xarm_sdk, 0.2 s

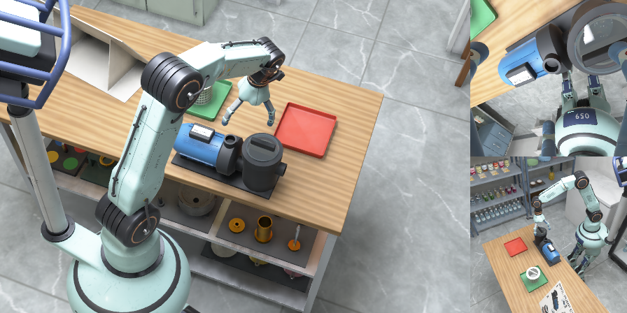R 473 -60 276, -1 18 -98, -80 -59 -10, 136, tips 0 -76 147, 66 38 146, -66 38 146. Base. Camera -503 -555 1625, 50 27 -82, 50 -86 2
arm.set_servo_cartesian([472.8, -59.6, 276.0, -174.4, 8.7, -53.0])
arm.set_gripper_position(813)
arm.move_thumb(0.0, -75.9, 146.6)
arm.move_index(65.8, 37.8, 146.5)
arm.move_middle(-65.8, 38.3, 146.4)
base.move(0.0, 0.0, 0.0)

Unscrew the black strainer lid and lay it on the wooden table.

arm.set_servo_cartesian([443.5, -99.6, 262.5, -177.9, 3.8, -49.6])
arm.set_gripper_position(811)
arm.move_thumb(0.0, -75.8, 146.2)
arm.move_index(65.7, 38.4, 146.2)
arm.move_middle(-65.7, 37.8, 146.1)
base.move(0.0, 0.2, 0.0)
